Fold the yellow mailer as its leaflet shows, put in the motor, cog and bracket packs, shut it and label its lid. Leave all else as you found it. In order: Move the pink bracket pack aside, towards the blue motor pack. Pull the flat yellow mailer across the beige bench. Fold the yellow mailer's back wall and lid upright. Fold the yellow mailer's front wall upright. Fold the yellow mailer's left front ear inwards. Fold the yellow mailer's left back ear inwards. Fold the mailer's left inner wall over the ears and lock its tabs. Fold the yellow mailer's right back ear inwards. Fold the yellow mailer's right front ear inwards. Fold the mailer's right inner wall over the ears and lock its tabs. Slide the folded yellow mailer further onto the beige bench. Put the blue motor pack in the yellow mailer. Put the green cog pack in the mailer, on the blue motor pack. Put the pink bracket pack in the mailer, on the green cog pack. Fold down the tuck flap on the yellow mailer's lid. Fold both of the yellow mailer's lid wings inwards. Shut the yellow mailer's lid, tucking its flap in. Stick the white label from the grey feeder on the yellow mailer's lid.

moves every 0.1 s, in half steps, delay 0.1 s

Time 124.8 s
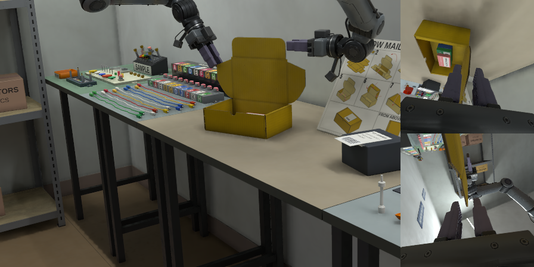C516 R563561700423500564436500423023e577510602 L508580745543583465564500577023e415514737

R478500518 L509518495
R487502510499500498477 L505510497500500500477
R494500506
R499500503500500500500
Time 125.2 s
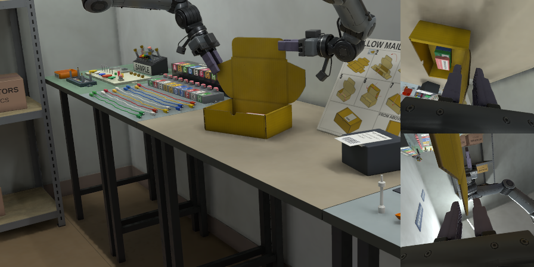C516 R557561704423500564436500423023e575512604 L511585743543583465564500577023e416515736

L500500500
hold
R500498500
hold
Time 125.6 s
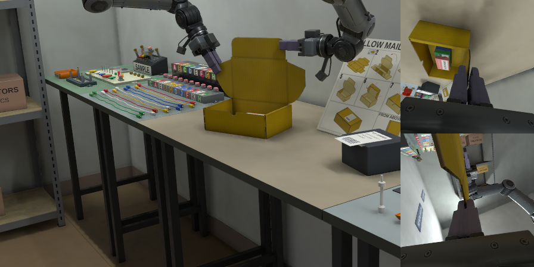C516 R557561705423500564436500423002e575512604 L511585743543583465564500577003e416515736

hold
R499500498503500498500
R495500496513500490500
R492502491526500480500
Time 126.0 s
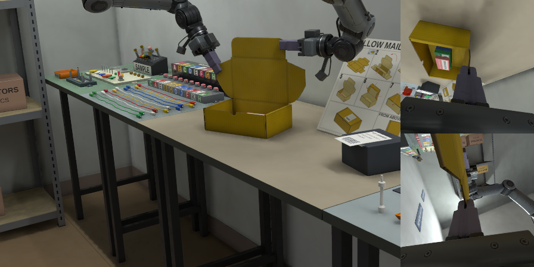C516 R557561705423500564436500423002e575512603 L511585743543583465564500577002e416515736

R486504485541500467500
R484508481551500456500
R483512480560498451500
R484518481562498448500
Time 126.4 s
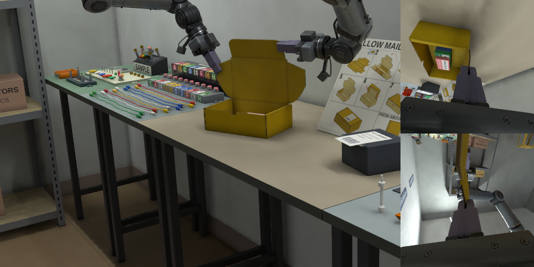C516 R554562702423500564440537429002e576513597 L511585743543583465564499577002e416515736

R485520483562500448500
R486524485562500448500
R490526487562500448500
R493528492562500448500
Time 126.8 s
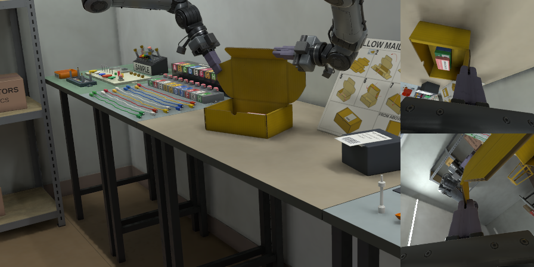C516 R551565698423500564461580454002e576512593 L511585743543583465564499577002e416515736

R495530496562500448500
R500530500562500448500
R502528503562500448500
R504528507562500448500
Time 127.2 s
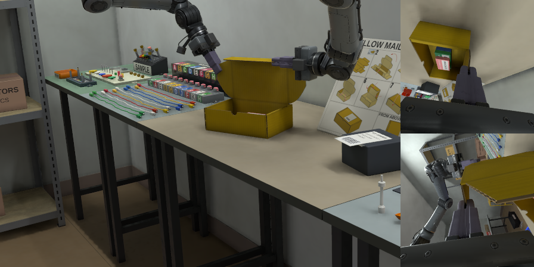C516 R550572696423499564498600498002e575513595 L511585743543583465564499577002e416515736

R506526510562502448500
R510524513562502448500
R512522516561502450500
R512518516555502456500
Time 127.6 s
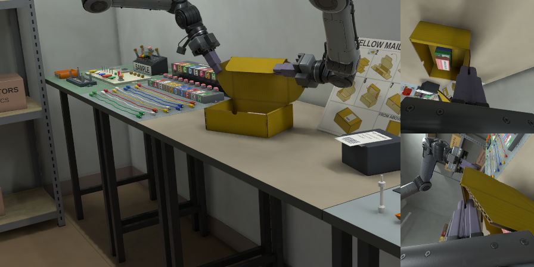C516 R551578698423500563539578548002e572516602 L511585743544583465564499577002e416515736

R510512513543502466500
R507506508526502478500
R503502505513500490500
R501500502505500497500
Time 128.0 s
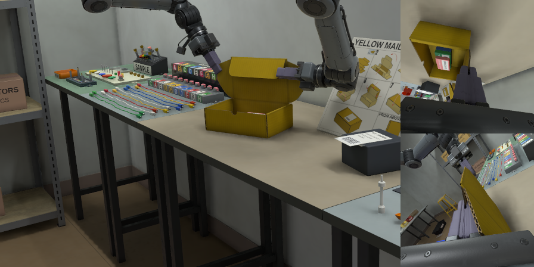C516 R554581701423500563556547568002e567519608 L511585743544583465564499577002e416515736

hold
R499496498494502506500
R494492494481500516500
R492488491468500528500
